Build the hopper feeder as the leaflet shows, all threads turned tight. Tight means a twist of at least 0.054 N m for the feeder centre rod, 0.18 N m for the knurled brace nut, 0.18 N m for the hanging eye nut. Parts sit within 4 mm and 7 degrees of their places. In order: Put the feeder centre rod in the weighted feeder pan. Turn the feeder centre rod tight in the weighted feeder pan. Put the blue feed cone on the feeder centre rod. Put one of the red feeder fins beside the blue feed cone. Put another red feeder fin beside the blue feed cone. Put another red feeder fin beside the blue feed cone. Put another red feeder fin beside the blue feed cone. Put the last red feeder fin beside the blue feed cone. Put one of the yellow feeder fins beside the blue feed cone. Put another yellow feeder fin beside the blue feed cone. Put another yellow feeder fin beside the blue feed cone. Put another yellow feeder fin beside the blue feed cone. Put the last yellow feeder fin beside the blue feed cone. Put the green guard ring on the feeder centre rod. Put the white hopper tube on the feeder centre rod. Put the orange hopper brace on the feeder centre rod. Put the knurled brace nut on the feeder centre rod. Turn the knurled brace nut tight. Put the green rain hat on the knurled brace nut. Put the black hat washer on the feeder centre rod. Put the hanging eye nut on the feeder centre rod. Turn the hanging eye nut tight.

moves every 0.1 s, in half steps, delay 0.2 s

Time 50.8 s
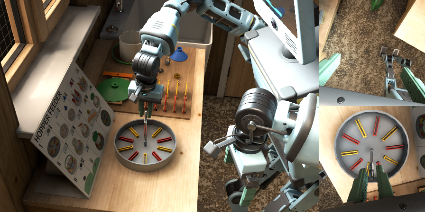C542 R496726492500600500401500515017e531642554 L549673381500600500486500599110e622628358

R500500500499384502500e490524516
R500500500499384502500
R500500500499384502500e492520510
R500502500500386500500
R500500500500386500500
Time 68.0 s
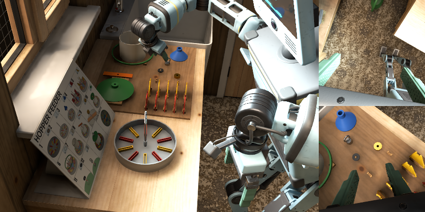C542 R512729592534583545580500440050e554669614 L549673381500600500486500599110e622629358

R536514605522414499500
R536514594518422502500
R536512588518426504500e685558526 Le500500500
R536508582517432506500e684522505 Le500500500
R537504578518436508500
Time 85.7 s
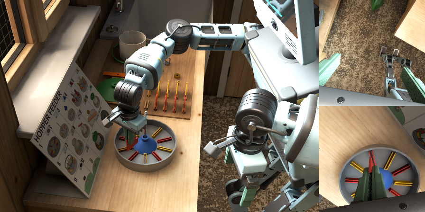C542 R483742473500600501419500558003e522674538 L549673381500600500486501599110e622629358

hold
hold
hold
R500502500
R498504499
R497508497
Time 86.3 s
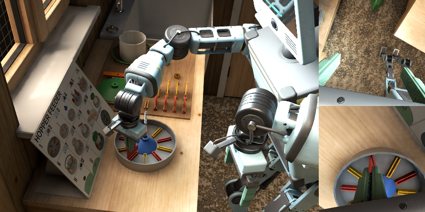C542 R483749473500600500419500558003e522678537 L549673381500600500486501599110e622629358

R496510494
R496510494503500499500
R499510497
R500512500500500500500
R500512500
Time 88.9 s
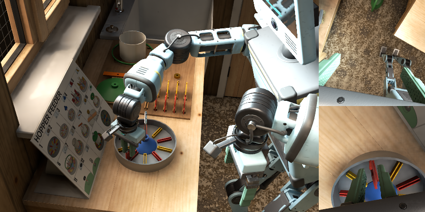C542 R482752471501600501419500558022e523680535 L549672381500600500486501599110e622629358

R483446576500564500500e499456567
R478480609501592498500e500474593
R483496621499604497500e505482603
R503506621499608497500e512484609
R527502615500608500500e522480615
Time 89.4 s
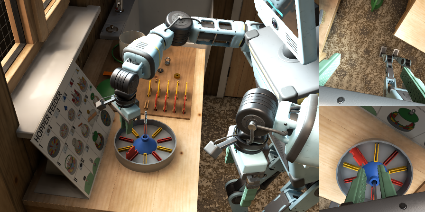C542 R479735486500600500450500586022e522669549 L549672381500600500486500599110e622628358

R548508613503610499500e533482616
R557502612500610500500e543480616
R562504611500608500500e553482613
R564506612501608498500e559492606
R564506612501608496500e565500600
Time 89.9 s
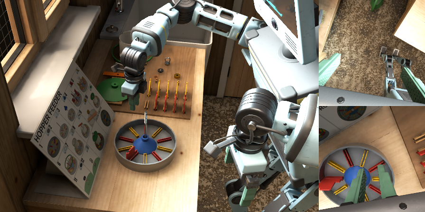C542 R487736517500600499547501588022e529664580 L549672381500600500486500599110e622628358

R562504610501608498500e575502597
R554518596501596498500e571510583
R542536575501574498500
R526548549503548499500
R511552523503524499500
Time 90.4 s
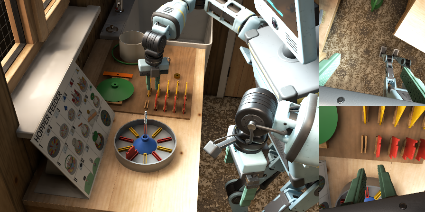C542 R503739546499600499599501511022e548664607 L550672381500600500486500599110e622628358

R504542508
R500520500500502500500
R500504500
hold
hold
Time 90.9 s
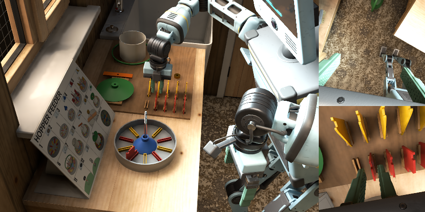C542 R507749553500600500599500488022e551669611 L549672381500600500486500599110e622629358

hold
hold
hold
hold
hold
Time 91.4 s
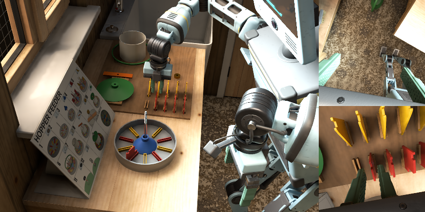C542 R507749553500600500599500488022e551669611 L549672381500600500486501599110e622628358

R498516499
R498532499e494522498
R500540500e491526495
R499538502500500500478e493518496
R500522500e495510496
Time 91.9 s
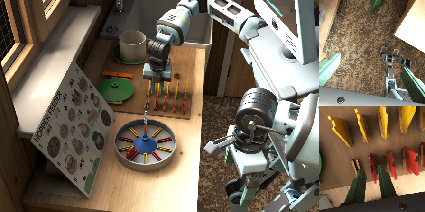C542 R507752553500600500599500488022e551671611 L549672381500600500486501599110e622628358

R500506500
hold
R500496500
R500480500
R500456500
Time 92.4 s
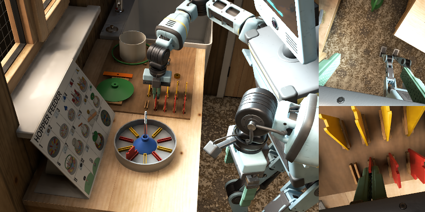C542 R507758553500600500599500488003e550673610 L549672381500600500486501599110e622628358

R500426500
R497408495500496500500
R482416471500478500500e487466483
R465438442501458498500e456462454
R447466413503438499500e432472426
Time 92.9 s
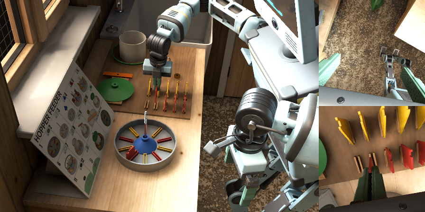C542 R506743553499600500599500489003e553669612 L549672381500600500486501599110e622628358

R437488392500424500500e423486409
R433500385499416502500e423500396
R431500386499416502500e433502391
R433502387499416502500e441508385
R433502387499418502500e451516382
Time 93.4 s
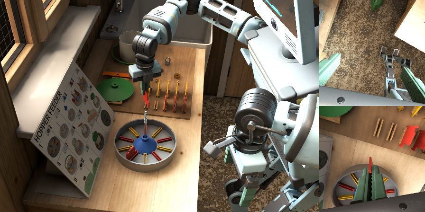C542 R493734529501600500589499546003e535664592 L549673381500600499486501599110e622629358

R440510397499424502500e463524390
R450518418499438502500e475528405
R467540449499460502500e486530436
R484560478499482502500
R494562498
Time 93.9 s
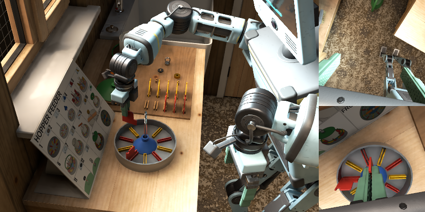C542 R477736501501600501537499593003e523668561 L549672381500600499486501599110e622628358

R497548503
R499528504
R500512500
hold
hold
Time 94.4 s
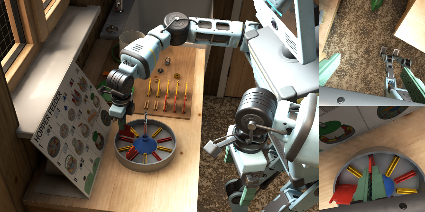C542 R475749498500600500530500595003e522676557 L549672381500600499486501599110e622629358

hold
R497502501
R495506503
R493510502
R493510502
R493510502
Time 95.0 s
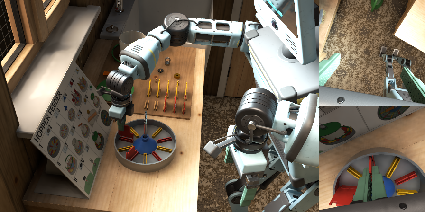C542 R474750499500600500530500595003e522677556 L549672381500600500486501599110e622628358

R496510501
R500512500
R500512500
R500512500
R500510500
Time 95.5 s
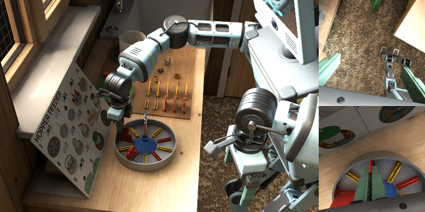C542 R473753499500600500530500595003e522679555 L549672381500600500486501599110e622629358

R500512500
R500512500
R501508498
R500500500
hold
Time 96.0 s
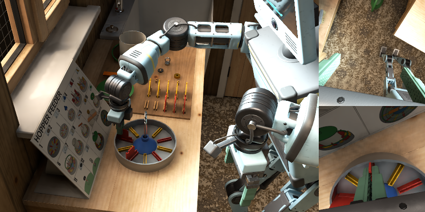C542 R473755499500600500530500595003e522680555 L549672381500600500486501599110e622628358

R500500500
hold
hold
hold
hold
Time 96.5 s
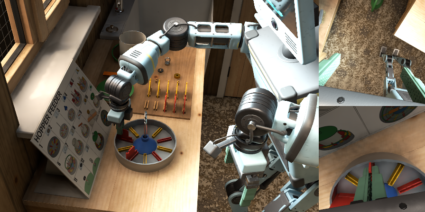C542 R473755499500600500530500595003e522680555 L549672381500600500486501599110e622629358

hold
R500500500500500500519
hold
hold
hold
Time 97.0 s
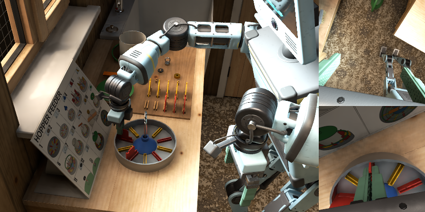C542 R473755499500600500530500595005e522680555 L549672381500600500486501599110e622629358

R501494498
R501474498
R502446501
R504418506500504500500
R513408517500512500500e510442533
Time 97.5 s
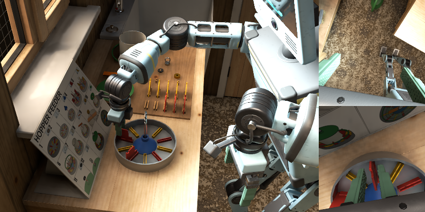C542 R473753499500600500530500595022e522679555 L549672381500600500486501599110e622629358

R542434552500538500500
R571468585500564500500
R585496605501576498500
R591504611499582497500e555482626
R593508612499584497500
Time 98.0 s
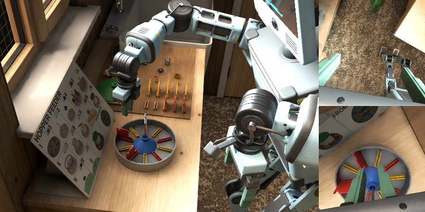C542 R481736509499600500554500584022e526667571 L549673380500600500486500599110e622628358

R592508609501584498500
R592510609501582498500
R587514605501578498500
R569530582501562498500
R549548556501544498500e552524547
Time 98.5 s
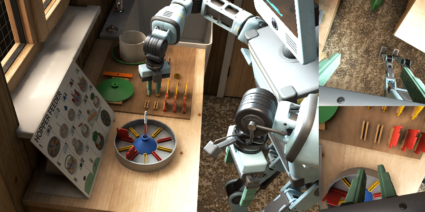C542 R505737538499600500597501523022e544666604 L549672381500600500486500599110e622628358

R524554529501524498500e523518520
R509548511501510498500
R503530503
R499510502500500500500
hold
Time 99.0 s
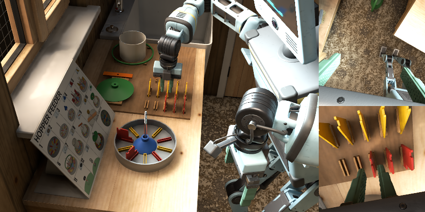C542 R517748552500600500599500488022e556672615 L549672381500600500486500599110e622628358

R500500500
R500504500
R500518500
R498532499
R498538499
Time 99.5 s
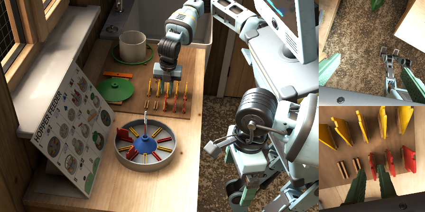C542 R517749552500600500599500488022e556673615 L549672381500600500486501599110e622628358

R498536499500500500478
R500522500
hold
hold
R500494500
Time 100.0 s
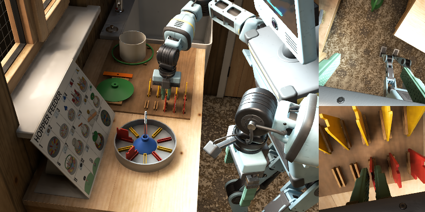C542 R516758552500600500599500488004e554676614 L549672381500600500486501599110e622628358

R500478500
R500454500
R500426500e513472506
R500412494500506500500e508464501
R500418468500526500500
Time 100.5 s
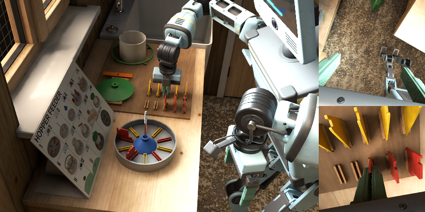C542 R516753552500600500599500488003e555674615 L549672381500600500486501599110e622628358

R501438441500550500500
R503468417501570498500
R501490403501582498500e433474431
R501500397498588499500e433472418
R502500395498590499500
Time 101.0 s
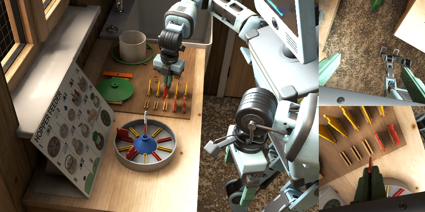C542 R517735541500600500590501456003e550666609 L549672381500600499486501599110e622628358

R502500393498592499500
R502502393498594499500e448482404
R499500390500596500500
R498498386500600500500
R492498386498600499500e469488390
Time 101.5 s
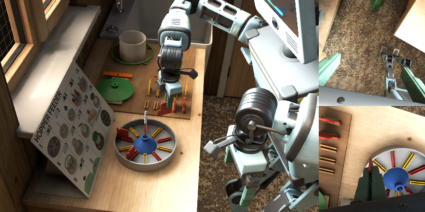C542 R517735512500600500527500404003e533659585 L549673381501600499486501599110e622628358

R483500389498600499500e478492391
R472504400500594500500e484500397
R468514413500582500500e489510408
R472532438499560502500e493518434
R483550469499532502500e493528464
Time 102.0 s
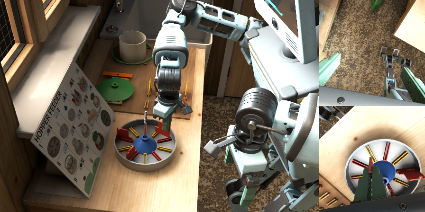C542 R514735482501600501441501419003e525657555 L549672381500600499486501599110e622628358

R492560493e493532483
R497554501498502499500e494528492
R499538502
R500518500
hold
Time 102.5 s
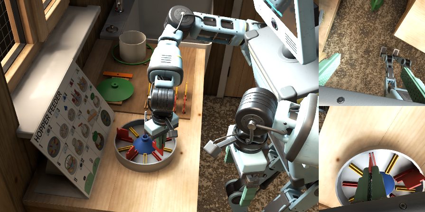C542 R510747473500600500420500440003e523664544 L549672381500600499486501599110e622628358

hold
hold
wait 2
R501504498
R502508494
R504508493502502501500
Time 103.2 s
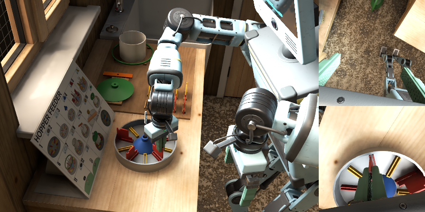C542 R510749473500600500420500440003e523665544 L549672381500600500486501599110e622629358

R504508493
R502508494
R501510498
R500512500
R500512500
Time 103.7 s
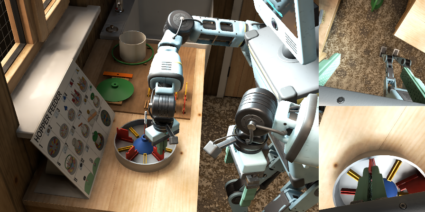C542 R511752472500600501420501440003e523667542 L549672381500600500486500599110e622629358

R500512500
R498510499
R500512500
R500512500
hold
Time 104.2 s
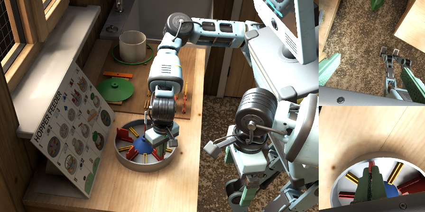C542 R511755472500600501420501440003e523668541 L549672381500600500486501599110e622629358

R500500500
hold
hold
hold
hold
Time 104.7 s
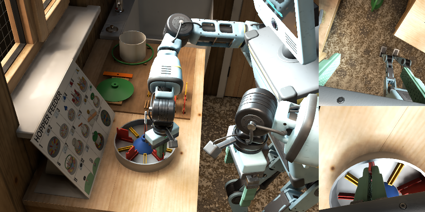C542 R511755472500600501420501440003e523669541 L549673381500600500486501599110e622629358

hold
R500500500500500500519
hold
hold
hold
R500490500
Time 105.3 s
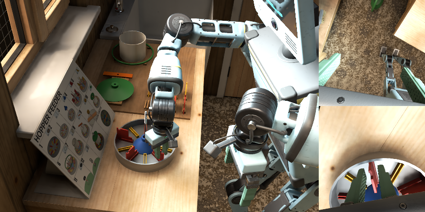C542 R511755472500600501420501440022e523669541 L549672381500600500486501599110e622629358

R500470500
R500444500
R501418503500498500500
R504414520500482500500
R512438557500450500500e510458565
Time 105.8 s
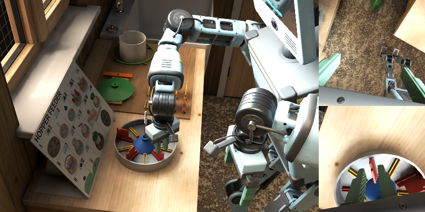C542 R511747472500600501420500440022e523666543 L549672381500600500486500599110e622629358

R518468590500424500500
R521488608500408500500
R522502615500400500500
R524506616500398500500e529508613
R524506616502398501500e539508610
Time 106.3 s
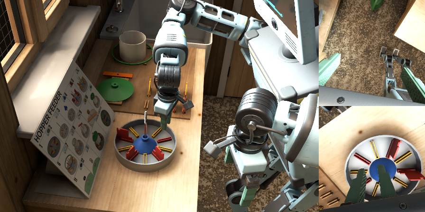C542 R514735492499600500468500405022e526658562 L549672381500600500486500599110e622629358

R524506616502398501500e548516613
R523506613501400498500e557518608
R524506611501404498500e566518605
R521504606502406501500e571522596
R522508603502408501500e575524584
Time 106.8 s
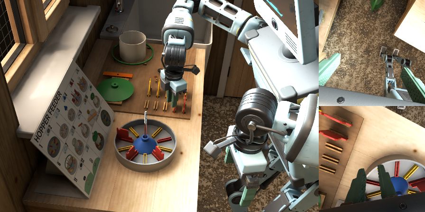C542 R521737523500600499558500418022e537662593 L549672381500600500486500599110e622629358

R518510597502412501500
R516528579502430501500
R511546556500450500500
R507550530500472500500
R502546511502488501500
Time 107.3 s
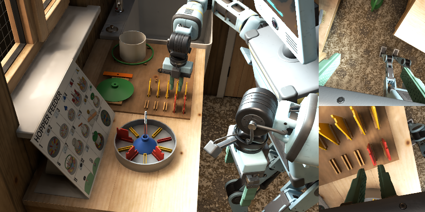C542 R526741548500600500598500479022e557669616 L550672381500600500486500599110e622628358

R499528502
hold
R500500500
hold
R500502500
R500516500
